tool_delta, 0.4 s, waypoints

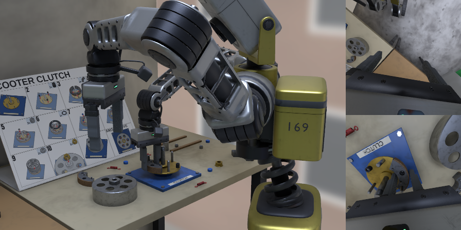R -77 568 1406, -1 100 1, -84 0 -55, 33. L -142 322 964, 0 100 0, -27 0 -96, 110. Base. Camera 618, 0 28 96, 100 1 0

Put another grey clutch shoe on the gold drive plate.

R499501479 L500500500 B500500500
